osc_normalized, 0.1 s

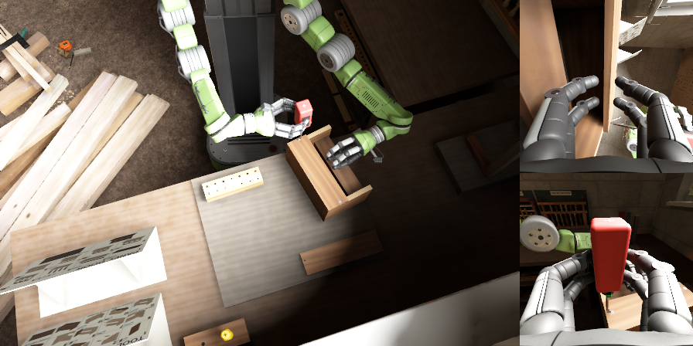R 455 194 1119, -19 97 -14, 98 20 2, 35, tips 19 -22 144, 18 28 147, -18 28 147, -18 -23 144. L 539 308 964, 43 -87 -24, 11 -22 97, 23, tips 18 19 147, 18 -19 146, -18 -19 147, -18 19 146. Base. Camera 1091 74 2208, -38 -1 -92, 2 100 -2

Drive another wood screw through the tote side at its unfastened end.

[0.000, 0.000, 0.000, 0.000, 0.000, 0.000, 0.69, 0.000, 0.000, 0.000, 0.000, 0.000, 0.000, 0.000, 0.000, 0.000, 0.000, 0.000, 0.000, 0.000, 0.000, 0.000, 0.000, 0.000, 0.000, 0.64, 0.000, 0.000, 0.000, 0.000, 0.000, 0.000, 0.000, 0.000, 0.000, 0.000, 0.000, 0.000, 0.000, 0.000, 0.000]
